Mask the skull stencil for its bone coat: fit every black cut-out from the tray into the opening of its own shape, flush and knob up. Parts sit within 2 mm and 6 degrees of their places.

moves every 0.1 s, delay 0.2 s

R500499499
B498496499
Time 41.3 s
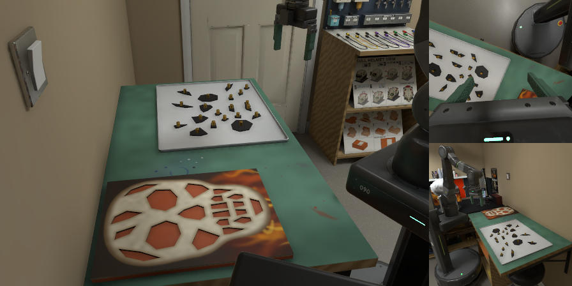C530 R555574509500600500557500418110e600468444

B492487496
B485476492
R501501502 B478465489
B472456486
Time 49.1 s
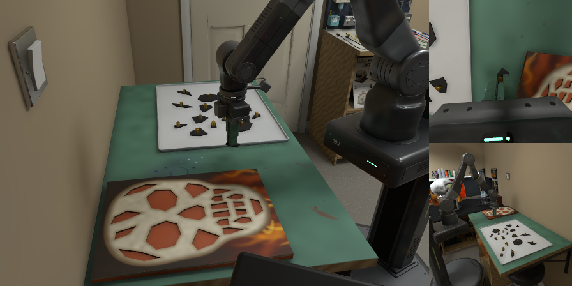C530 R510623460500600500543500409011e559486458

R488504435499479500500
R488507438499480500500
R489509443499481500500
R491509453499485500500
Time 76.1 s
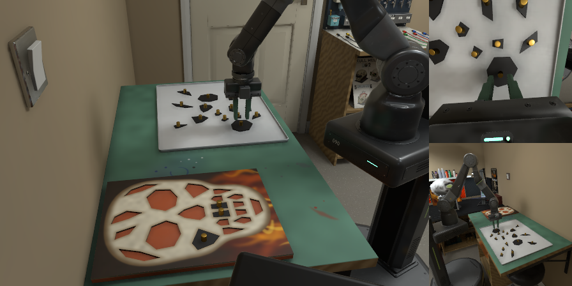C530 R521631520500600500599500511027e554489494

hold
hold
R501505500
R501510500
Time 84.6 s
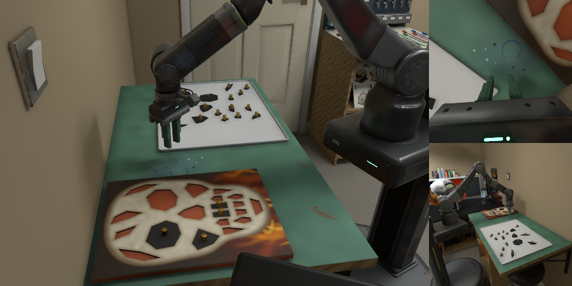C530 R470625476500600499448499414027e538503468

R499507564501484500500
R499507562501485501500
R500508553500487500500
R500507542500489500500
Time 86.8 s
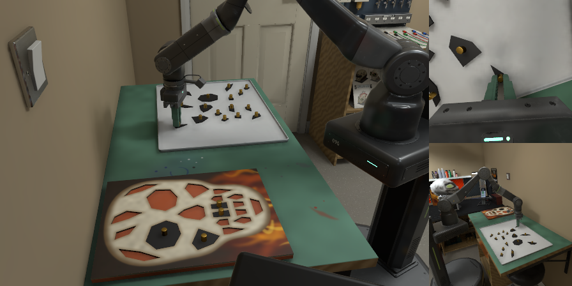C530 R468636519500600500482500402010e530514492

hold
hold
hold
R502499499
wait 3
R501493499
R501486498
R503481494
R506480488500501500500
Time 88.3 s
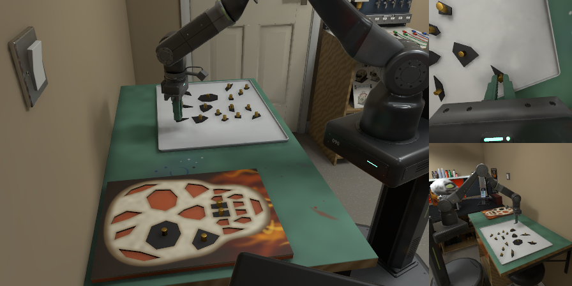C530 R471627511500600500480500402010e537504485

R524495436500505500500
R525498434499505499500
R525499434499505499500
R524500435500505500500
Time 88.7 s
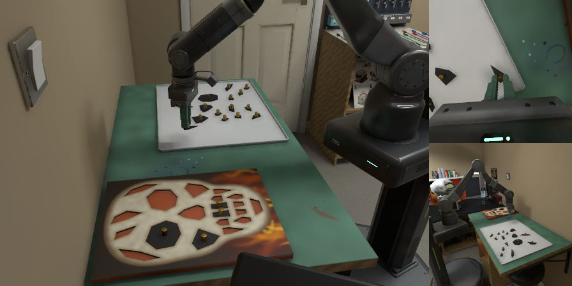C530 R481623486500600500473500404010e544496470

R525502435500505500500
R524504435499505500500
R523506438499505500500
R521508443499505500500
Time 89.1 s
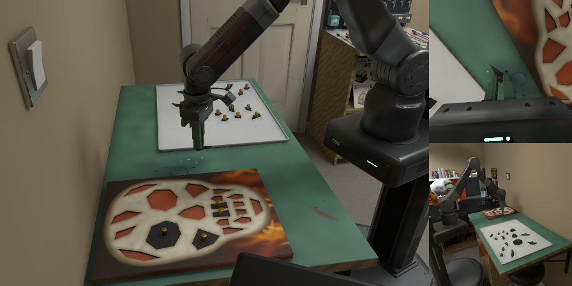C530 R492624457500600501466501406010e550493454

R518509453499504500500
R513508465
R508505479500501500500
R504503490500501500500
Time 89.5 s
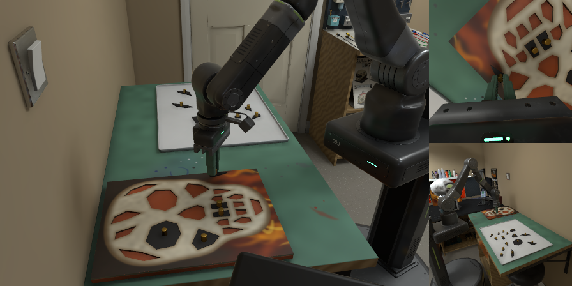C530 R500628434500600500460500408010e554494442

R502501497
hold
hold
hold
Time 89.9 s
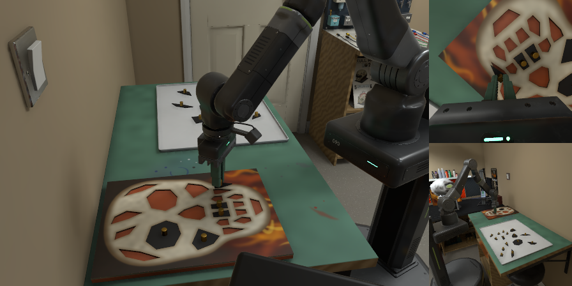C530 R502629430500600500459500409010e554495440

hold
hold
R500499501
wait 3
R501504500
R501508500500501500500
R501510500
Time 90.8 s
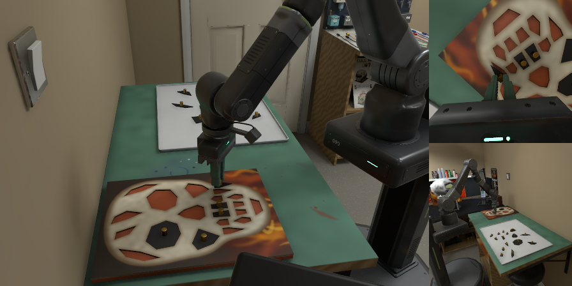C530 R501630430500600500459500409010e554495440

R501509500
R501507500
R501504500
hold
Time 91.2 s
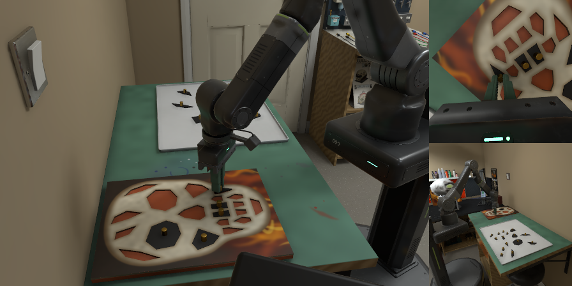C530 R502634430500600500458500409010e552498439

hold
R501500501500500500510
R501500501500500500507
hold
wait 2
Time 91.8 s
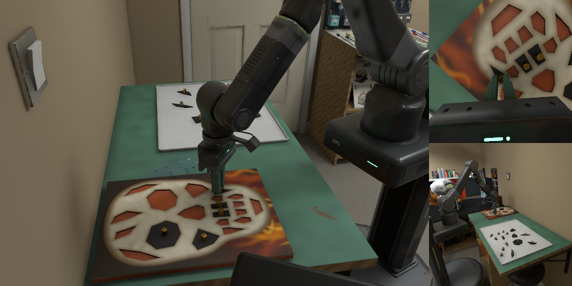C530 R502634430500600500458500409010e552498439

R500500500
hold
hold
hold
R501494500
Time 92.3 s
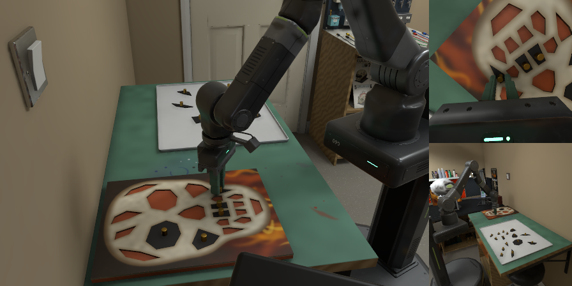C530 R501635430500600500458500409017e551498439

R501489501
R501486506
R501485512500502500509
R503486523500504500500
R503487534500506500500
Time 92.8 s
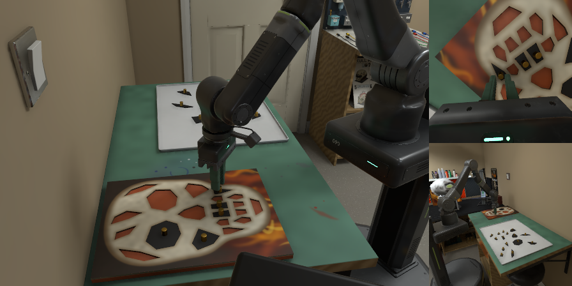C530 R501630432500600500458500409017e554495442

R504490546500508500500
R504493555500509500500
R505496560500509500500
R505498562500510500500
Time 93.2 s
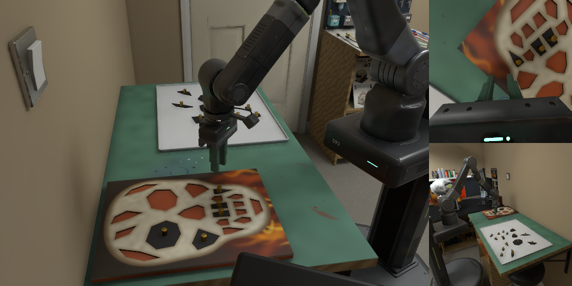C530 R503625448500600500449500414026e555490453

R505500562500510500500
R505500562501510500500
R505499562501510500500
R505500562501510500500
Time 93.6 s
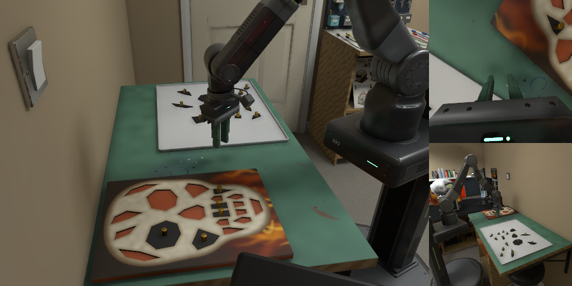C530 R504625475500600499437499423026e553488469

R505502562501510500500
R506504561501510500500
R505507560501510500500
R505508558501509500500
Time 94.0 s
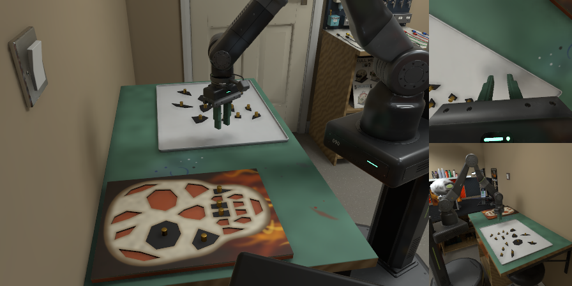C530 R506626503500600499426500433026e551489485

R504508549501508500500
R504508539501507501500
R502505526501504501500
R502503515500502500500
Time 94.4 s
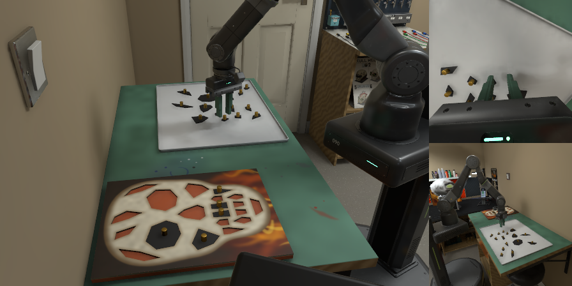C530 R507629526500600499417500444026e549494498

R501501506
R501500502
hold
hold
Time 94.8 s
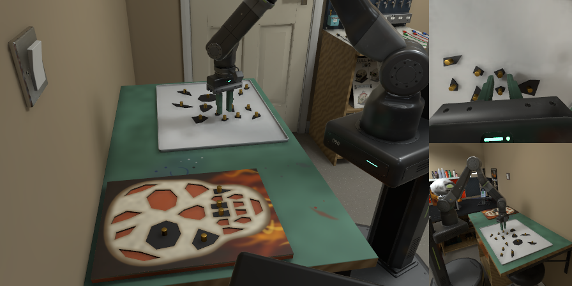C530 R507631532500600499416500446026e549495501

hold
hold
R500499499
R501499498
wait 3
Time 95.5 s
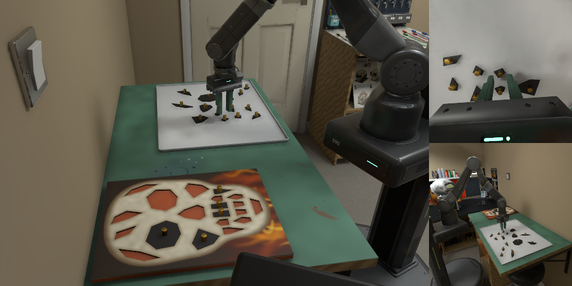C530 R508631532500600500416500446026e549495501

R500505500
R500510501
R500512501
R501510500500501500474
R501506499
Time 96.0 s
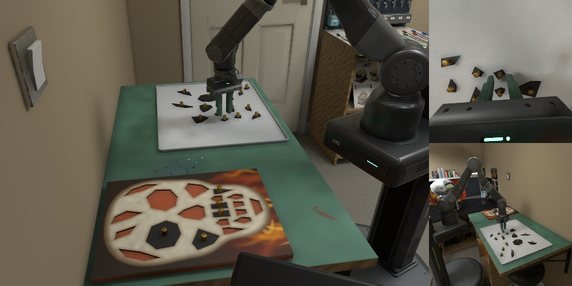C530 R507634532500600500416500446026e546498502

R501503499
hold
hold
hold
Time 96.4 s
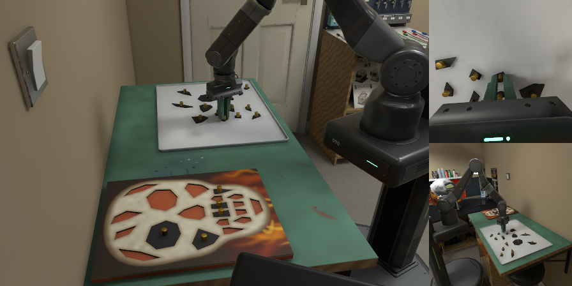C530 R507636532500600500415500447011e545499502

R501494500
R501487499500499500500
R502481494500497500500
R502480487500493500500
R502480476500486500500
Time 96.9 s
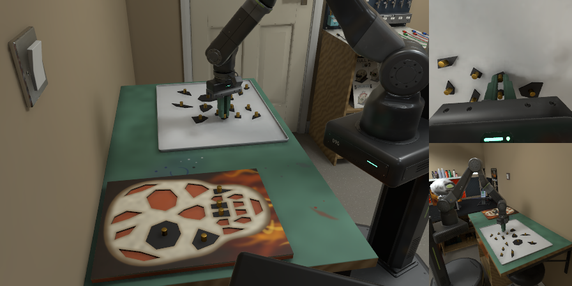C530 R507633532500600499416500446011e548496501

R502482465500480500500
R503486452500474500500
R503491442500468500500
R503495438500465500500
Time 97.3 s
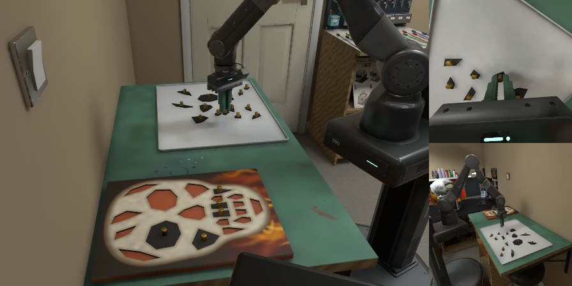C530 R508625520500600500431500427011e553489490

R503498437500465500500
R504499436499464500500
R504499435499464500500
R503499436499464500500
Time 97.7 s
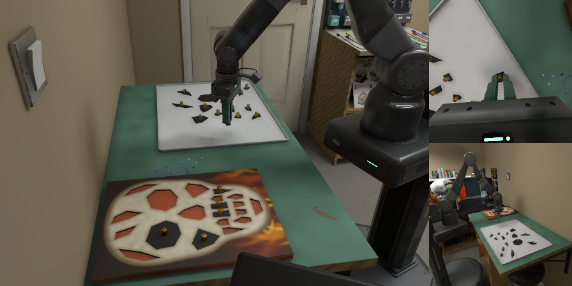C530 R509623492500600501477501403011e556486474

R503500436499464500500
R504500436499464500500
R504500435499464500500
R503502435499464500500
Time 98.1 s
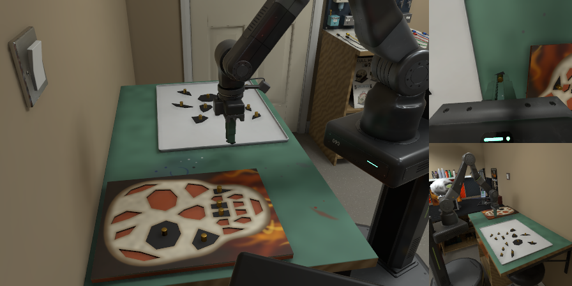C530 R511623464500600500531500405011e559485458

R503505436499464500500
R503507440499466500500
R503508445499469500500
R502508455499474500500
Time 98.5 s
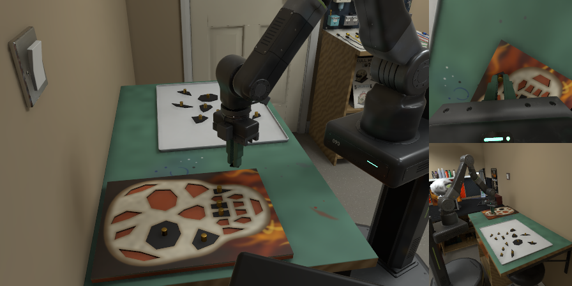C530 R512625437500600500576500435011e561489443

R501508466500481500500
R501506479500489500500
R501503490499494500500
hold
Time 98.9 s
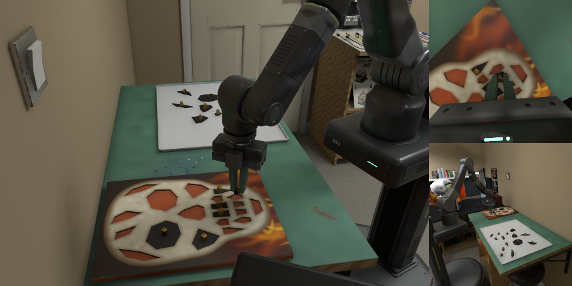C530 R513629419501600501594500465011e562493433

R500500500
hold
hold
hold
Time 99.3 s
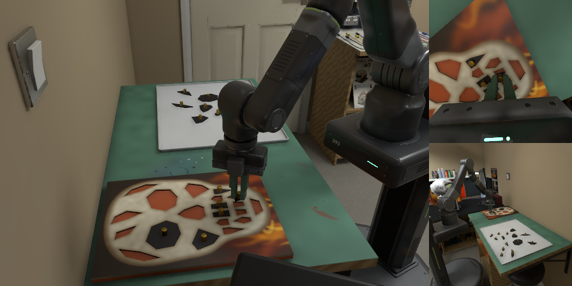C530 R513629417501600500595499469011e561493433

hold
R501499502
hold
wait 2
R500504500
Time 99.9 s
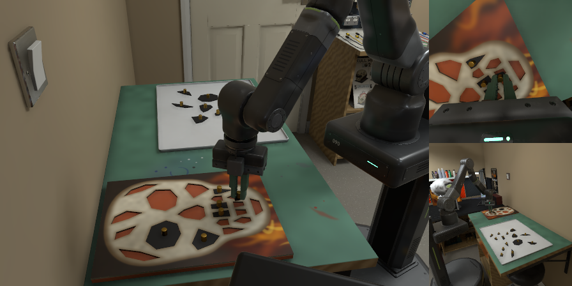C530 R513629417501600500595499468011e561493433

R500508500
R501510501
R501509501
R500506500
R500504500
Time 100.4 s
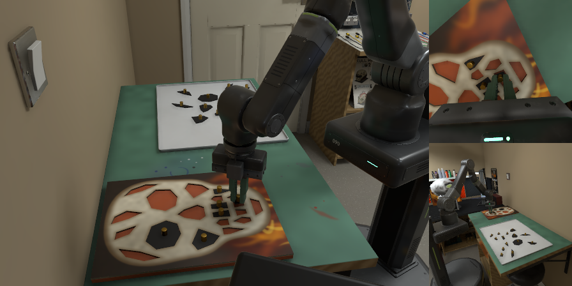C530 R513633417501600500595499468011e559495432

R501502501
hold
hold
R501500501500500500510
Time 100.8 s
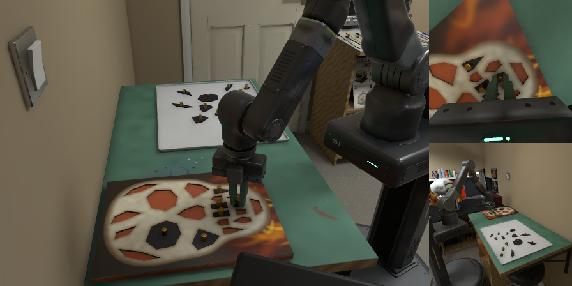C530 R513634417500600500595500468011e559496431

R501500501500500500507
hold
hold
hold
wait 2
